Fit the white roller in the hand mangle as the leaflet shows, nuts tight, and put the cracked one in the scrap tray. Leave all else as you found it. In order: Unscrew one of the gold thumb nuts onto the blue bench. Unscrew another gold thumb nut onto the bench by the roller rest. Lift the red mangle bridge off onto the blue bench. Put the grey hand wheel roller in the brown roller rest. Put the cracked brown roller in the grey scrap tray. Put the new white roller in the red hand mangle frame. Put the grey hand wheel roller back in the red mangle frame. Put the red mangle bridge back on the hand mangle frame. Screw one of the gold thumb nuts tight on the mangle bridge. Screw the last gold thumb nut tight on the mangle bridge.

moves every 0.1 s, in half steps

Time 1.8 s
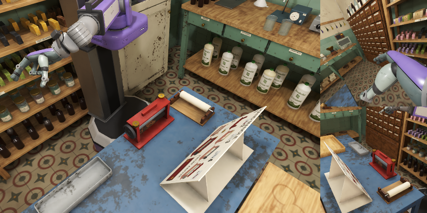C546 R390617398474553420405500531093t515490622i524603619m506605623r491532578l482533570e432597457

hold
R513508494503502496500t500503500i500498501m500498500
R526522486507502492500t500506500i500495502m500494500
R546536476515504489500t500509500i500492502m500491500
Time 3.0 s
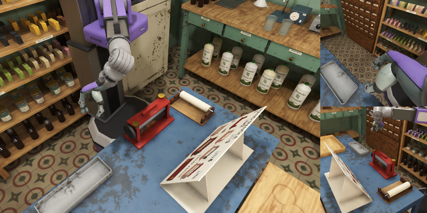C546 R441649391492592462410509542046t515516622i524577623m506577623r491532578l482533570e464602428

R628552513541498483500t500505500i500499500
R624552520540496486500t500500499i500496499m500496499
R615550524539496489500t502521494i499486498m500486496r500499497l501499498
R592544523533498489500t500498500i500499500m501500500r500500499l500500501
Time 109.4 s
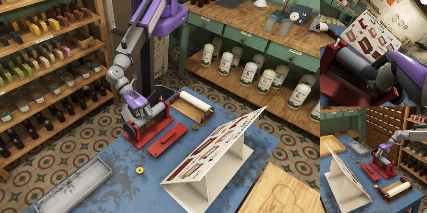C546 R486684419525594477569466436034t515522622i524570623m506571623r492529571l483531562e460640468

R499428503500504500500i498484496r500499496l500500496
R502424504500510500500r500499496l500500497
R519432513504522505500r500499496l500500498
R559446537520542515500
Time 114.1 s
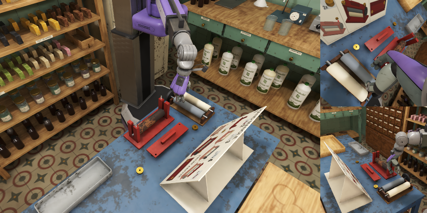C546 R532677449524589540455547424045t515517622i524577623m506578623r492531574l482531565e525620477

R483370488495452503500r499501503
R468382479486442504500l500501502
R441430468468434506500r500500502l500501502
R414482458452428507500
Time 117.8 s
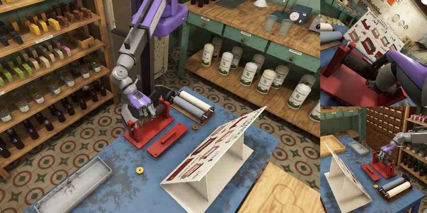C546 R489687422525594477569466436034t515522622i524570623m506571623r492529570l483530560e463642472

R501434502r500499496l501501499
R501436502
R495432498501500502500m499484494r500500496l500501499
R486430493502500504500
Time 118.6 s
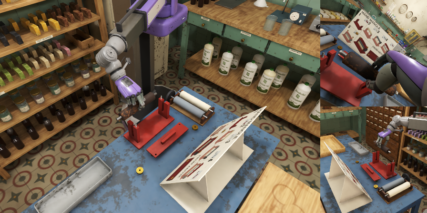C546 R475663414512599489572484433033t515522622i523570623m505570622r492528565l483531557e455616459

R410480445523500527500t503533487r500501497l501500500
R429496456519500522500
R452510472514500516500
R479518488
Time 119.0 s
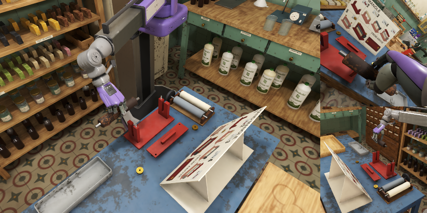C546 R458662405496600504573506432033t515522622i523570623m505570622r492529564l483531556e446610442

R495516498
R501508502
hold
hold
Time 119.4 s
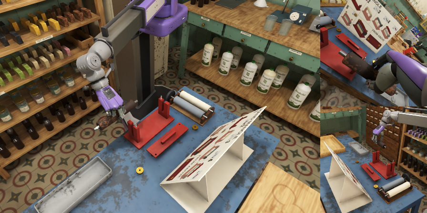C546 R457665404495600505573507432033t515522622i523570623m505570622r492529564l483531556e446612442

hold
B500497500
Rm500485495 B501489500
B502477500
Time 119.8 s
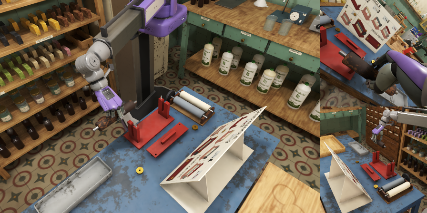C546 R456665402495600504573506432033t515522622i523570623m506571623r492529564l483531556e445612440

B502465500
B502455500
B503447500
B504441500
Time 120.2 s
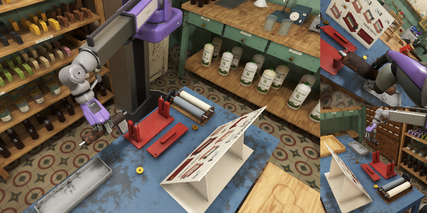C546 R446665384495600505573506432033t515522622i523570623m506571623r492529564l483531556e436612424

B504437501
B504436501
B504437500
B503442500
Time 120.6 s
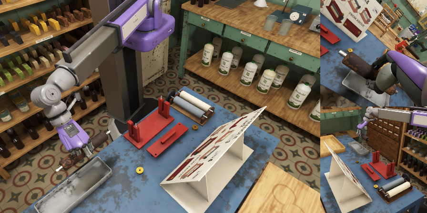C546 R433665359495600505573507432033t514522622i523570623m506571623r492529564l483531556e423612399

B503448500
B503457500
B502467500
B501480500
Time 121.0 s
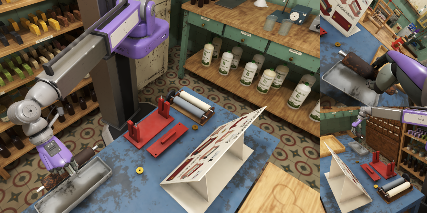C546 R425665344496600505573507432033t514522622i523570623m506571623r492529564l483531556e414612383

B500492500
hold
hold
hold
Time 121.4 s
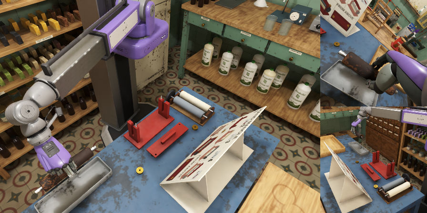C546 R424665344495600505573507432033t514522622i523570623m506571623r492529564l483531556e413612381

hold
hold
hold
R498502501
R496514500
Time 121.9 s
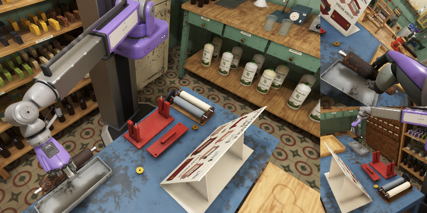C546 R424665344495600505573507432033t514522622i523570623m506571623r492529564l483531556e413613381

R491550500
R488582499
R488590499
R493576499
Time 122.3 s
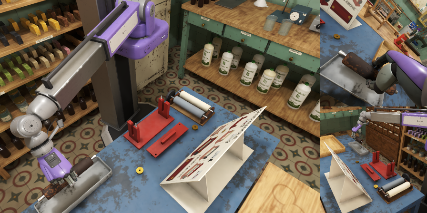C546 R421681343496600505573507432033t514522622i524570623m506571623r492529564l483531556e410626380

R498556501
R501534502
R501512502
R501502502
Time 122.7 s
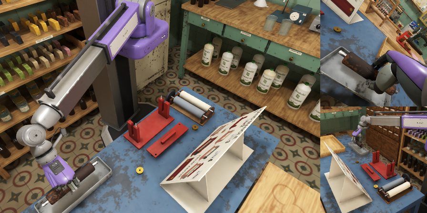C546 R421690343496600505573507432033t514522622i524570623m506571623r492529564l483531556e410634380

hold
hold
hold
R503510501502500499500
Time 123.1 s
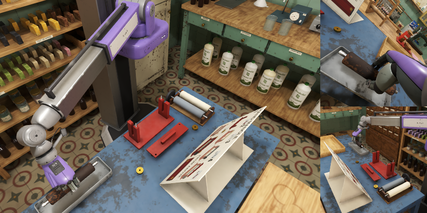C546 R421690343496600505573507432033t514522622i524570623m506571623r492529564l483531556e410634380

R504524503
R503532501502500499500
R501532502
R501532502
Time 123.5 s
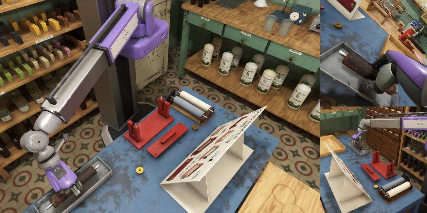C546 R421698343496600506573507432033t514522622i524570623m506571623r492529564l483531556e410640379

R501532502
R501524502
R501516502
R501508502
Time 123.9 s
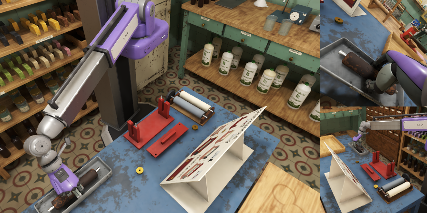C546 R421703343496600506573507432033t514522622i524570623m506571623r492529564l483531556e409645379

hold
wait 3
R503498501t503525491i499486497m500488496r500500499
Rt501509498i500495499m500496499
Rt500499500i500501500m500501500r499500500l499500500
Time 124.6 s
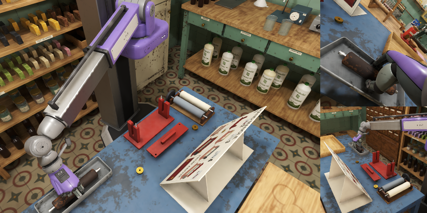C546 R421704343496600506573507432034t514521622i524571623m506571623r492529564l483531556e410646379

Rr499500500l499500500
Ri499501500m500501500r500500499l501500500
Rt500500499i500501500m500501500r501500500l501500500
Rt500498500i500503500m500503500
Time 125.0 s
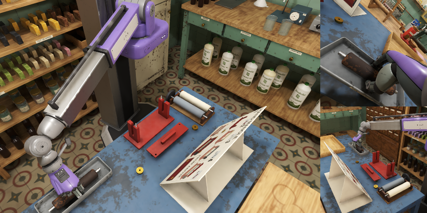C546 R421704343496600506573507432038t514519622i523573623m506573623r492529564l483531556e410646379

R500494500t500496500i500504500m500505500
R502478499t500497500i500503500
R507456501500504500500m499505500
R520436510499518498500t500501500m500501500r499500503l500500502
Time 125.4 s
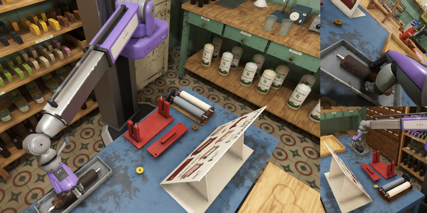C546 R422699343496600506573507431045t514516622i524576623m506577623r493529565l483531556e410642379

R540426523496534495500t501502500m500498500r499499505l500500509
R574444545490542493500t501503500r499501509l500500507
R602464567485548492500l499501510
R616478578483548492500
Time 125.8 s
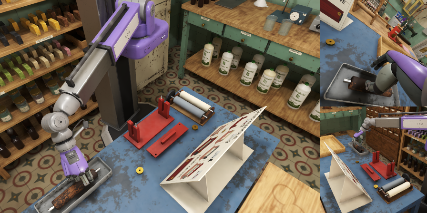C546 R436688351502600500550499413042t515519622i524576623m506576623r492529573l483531564e426633397

R619480579481548493500i500499500r500501503l500501505
R623482570480550494500r500501503
R624482562480552496500l500501502
R615482543481546498500r499501502l500501502
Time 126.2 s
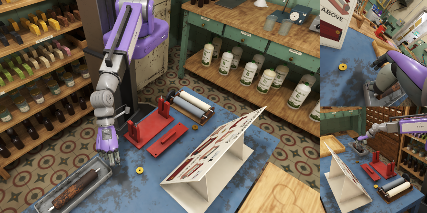C546 R462684366503599485514485402041t515519622i524575623m506575623r492531577l482531569e456633425

R604484529482540500500l500501502
R599486522485536500500
R600488526487534501500
R601488532487534501500
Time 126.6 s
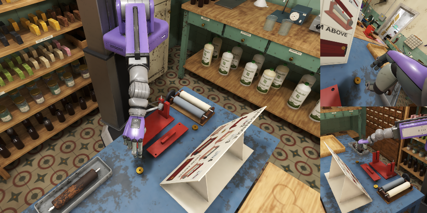C546 R483681372497596474487474404041t515519622i524575623m506575623r491531578l482532570e482633436

R606486543486538502500
R615484557485540505500
R614482570484540508500
R605484583484540508500
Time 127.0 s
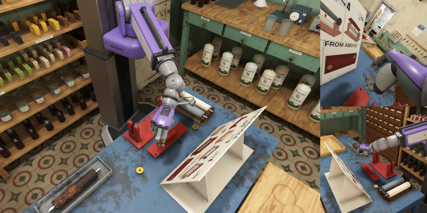C546 R507677384485593465463462415041t515519622i524575623m506575623r491531578l482532570e511635448

R578494587488540508500
R537512584494536505500
R509524566497528504500
R492526539501520502500
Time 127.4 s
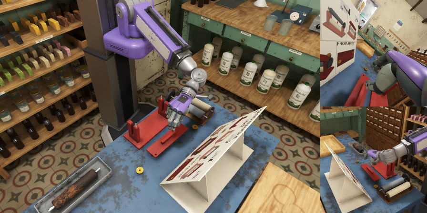C546 R517678401472589463445454430041t515519622i524575623m506575623r491531578l482532570e528639459

R488520517503512501500
R492512506
R496504502502504499500
R498502501
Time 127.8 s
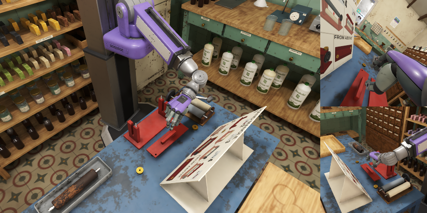C546 R516681403470589465442454433041t515519622i524575623m506575623r491531578l482532570e529641460

R498500501
hold
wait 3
R497500499
R496500497
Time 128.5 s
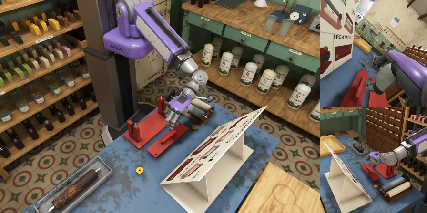C546 R516681403470589466441454433041t515519622i524575623m506575623r491531578l482532570e529641460

hold
hold
hold
B500502500
B500511500
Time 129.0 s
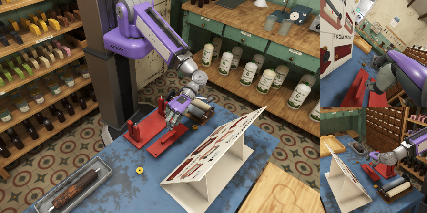C546 R515682403470589466441454433041t515519622i524575623m506575623r491531578l482532570e529641460

B499523500
B499535500
B498545500
B498552500
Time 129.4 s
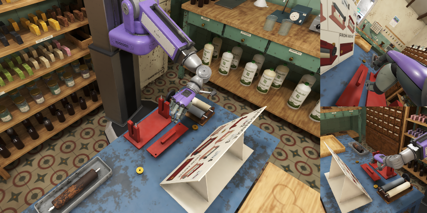C546 R523682415470589466441454433041t515519622i524575623m506575623r491531578l482532570e536641472

B498559500
B498562500
B498564500
B498564501
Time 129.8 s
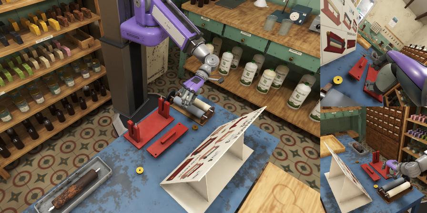C546 R536682438470589466441454433041t515519622i524575623m506575623r491531578l482532570e549641495

B498561501
B498554500
B499546500
B499536500
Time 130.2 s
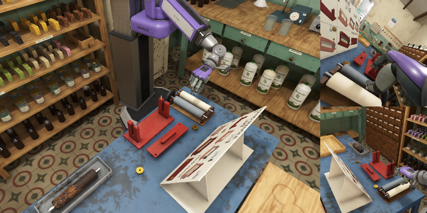C546 R548681459470589465441454433041t515519622i524575623m506575623r491531578l482532570e562641515

B499525500
B499513500
hold
hold
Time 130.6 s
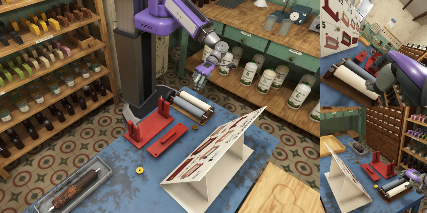C546 R552681465470589465441454433041t515519622i524575623m506575623r491531578l482532570e565641521

hold
hold
hold
hold
R500500500
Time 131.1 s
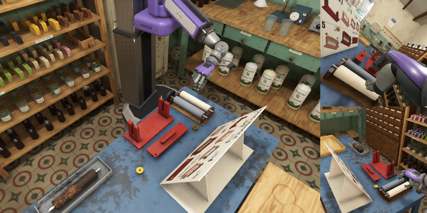C546 R552682465470589466441454433041t515519622i524575623m506575623r491531578l482532570e565641521

R499506498
R501526497
R502544499
R500540500
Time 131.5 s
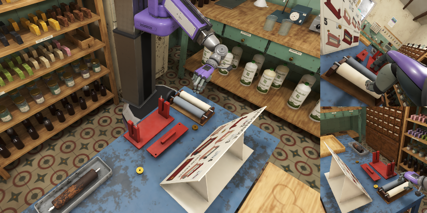C546 R552687464470589465441454433041t515519622i524575623m506575623r491531578l482532570e566646521

R498526501
R500512500
R500504500
hold
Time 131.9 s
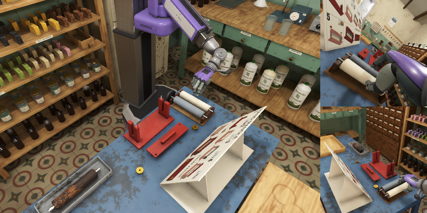C546 R552691464470589466441454433041t515519622i524575623m506575623r491531578l482532570e566649521

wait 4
R501500502
hold
hold
hold
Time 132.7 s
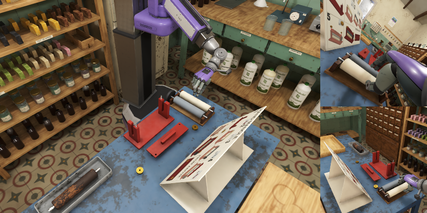C546 R552691465470589466441454433041t515519622i524575623m506575623r491531578l482532570e566649521

R495512494t500497500i500504500m500504500
R492528488
R491536486
R490534487502502499500
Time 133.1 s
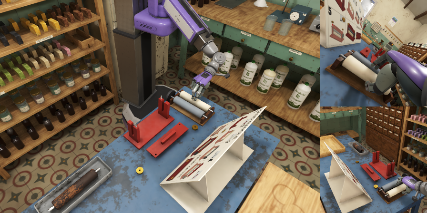C546 R551697462470589466441454433047t515517622i524579623m506579623r491531578l482532570e565653519

R489528490
R491520491500500500500
R496510495
R497504499
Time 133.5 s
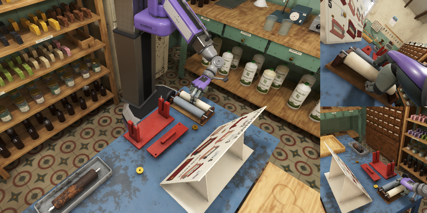C546 R549700461470589466441455433048t515516622i524579623m506579623r491531578l482532570e564657517

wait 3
R500500500t500503500i500498500m500496500
Rt500505500i500496500m500495500
Rm500495500
Ri500495500m500495500
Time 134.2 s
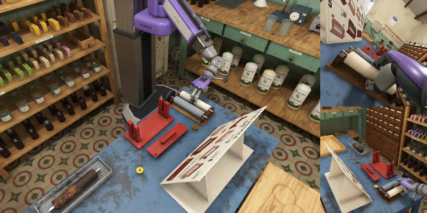C546 R549701461470589466441455433040t515521622i524576623m506575623r491531578l482532570e564657517

Rt500503501i500493500m500499500
Ri500498500
Rt500504500
Rt501510497i499491499m500492498r500499498l501500499
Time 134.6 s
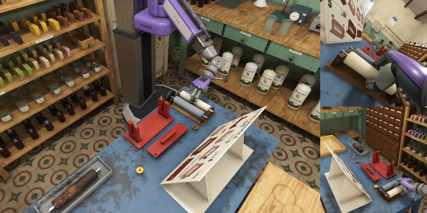C546 R549701461470589466441455433038t515522623i524575623m506575623r491531578l482532570e564657517

Rt502522492i498483497m500486496r501499496l501499496
Rt503531487i498478495m500481493l502499496
R500488500m499483494r500499496l502499496
R500470500t503532487i498479495m499482494r500499496l502500496
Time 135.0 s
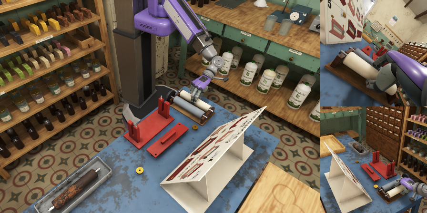C546 R549699461470589466441455433034t515523622i524571623m506572622r492530574l483531565e564657517

R504452494500496500500i498480496m499483495r500499496l501499496
R513442481500490500500i498481496m500484495r500499496l501499496
R528434461500482500500i498482496r500499496l501499496
R541424437500472500500t504534486r500499496
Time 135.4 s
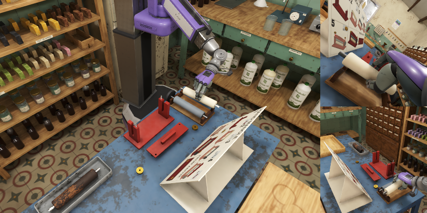C546 R554687455473589464448455427034t515522622i524570623m507571623r492529570l484530560e565647515

R521418426499458498500r500499496l500500498
R472418425501444497500r500499496
R424434427501440497500
R395460430502444499500t505534486r500500497l500501499
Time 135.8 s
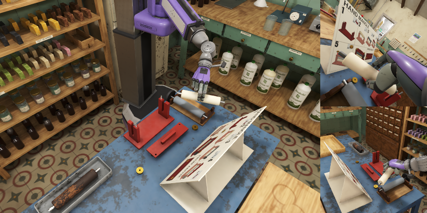C546 R547673438490591459479458412033t515522622i524570623m507571623r492528567l483530558e548633507

R393478442502454499500
R413484459499466498500
R429488471499472498500r500500497
R435490475500476500500
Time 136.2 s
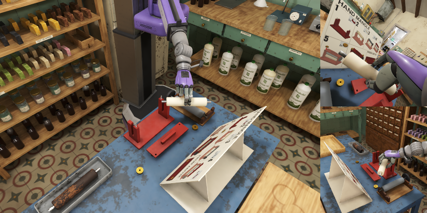C546 R530670429501592460501460408033t515522622i524570623m507571623r492528565l483531557e524630500

R434490476500476500500
R434490482502474499500
R433490485503472501500
R436488486501472502500
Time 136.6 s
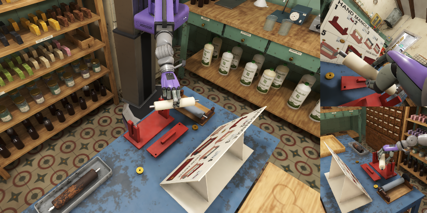C546 R516669425508592462519462410033t515522622i524570623m507571623r492528564l483531557e506629494

R429488485503468501500
R406486482504454500500
R389484484505440502500
R396492491504436503500
